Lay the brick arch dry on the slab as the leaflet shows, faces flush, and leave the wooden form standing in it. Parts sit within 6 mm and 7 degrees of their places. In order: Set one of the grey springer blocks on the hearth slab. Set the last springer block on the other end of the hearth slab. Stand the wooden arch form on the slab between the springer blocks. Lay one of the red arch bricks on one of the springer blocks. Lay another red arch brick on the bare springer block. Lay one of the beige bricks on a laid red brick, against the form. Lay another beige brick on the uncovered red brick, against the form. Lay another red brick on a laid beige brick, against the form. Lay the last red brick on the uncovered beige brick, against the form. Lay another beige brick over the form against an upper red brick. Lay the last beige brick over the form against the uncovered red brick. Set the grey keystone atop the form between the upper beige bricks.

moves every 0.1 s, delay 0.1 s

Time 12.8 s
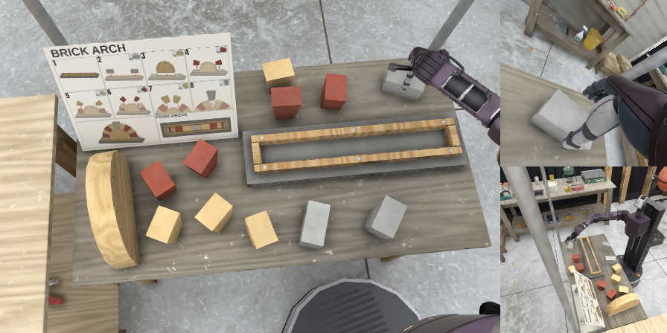C572 R606759403500600500533500595077t513494604i518584605m503585605r490585602l476585587e634702323

R500519499t500504500i500496500m500495500r500496500l500498501
R499515499i500499499l500499501e495506500
R499512499t500497499i500505499m500500499r500498500l500498501
Rt501518499i500493501m500495500r500499500l501499500
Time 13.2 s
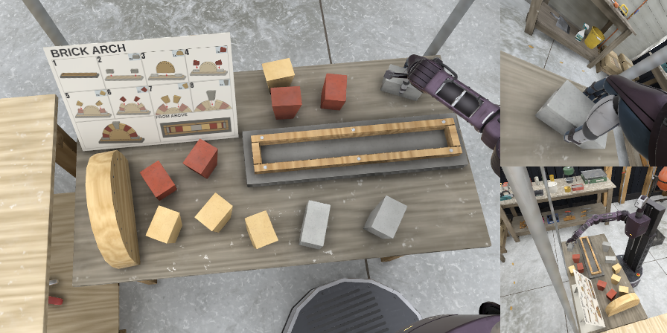C572 R606767403500600500533500595063t513503605i518578606m503580605r490580602l476581589e633706323

R500501499t500498500i500499500m500499500
Ri500500499r500501500l500501500
Rt500495499i500502499m500495500r500495500l500489502
Rt500496499i500498499m500495500
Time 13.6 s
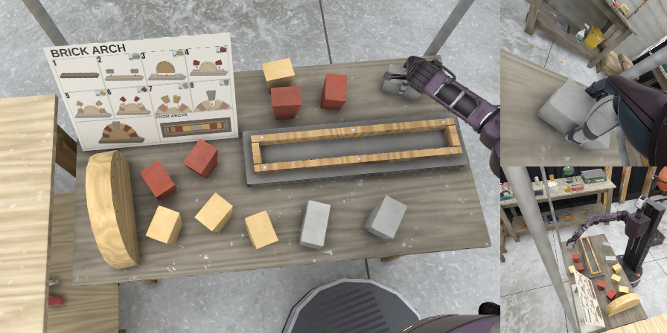C572 R606769403500600500533500595063t513502605i518578606m503578605r490579602l477580590e632706323

Ri500496500m500495500l500491501
Rt500497500i500496500m500495500r500495500l500497500
Ri500495500m500495500r500495500l500500501
Ri500495500m500495500r500495500
